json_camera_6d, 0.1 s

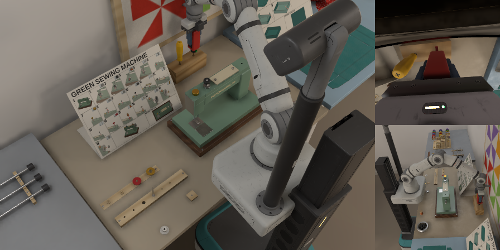R 29 -382 1722, 0 62 79, 75 -52 40, 42. Base. Camera 2079, 0 -61 -79
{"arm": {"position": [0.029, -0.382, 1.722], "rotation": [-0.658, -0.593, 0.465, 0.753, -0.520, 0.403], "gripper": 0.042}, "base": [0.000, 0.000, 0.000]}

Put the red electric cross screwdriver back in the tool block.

{"arm": {"position": [0.029, -0.383, 1.721], "rotation": [-0.658, -0.593, 0.465, 0.753, -0.520, 0.402], "gripper": 0.032}, "base": [0.000, 0.000, 0.000]}
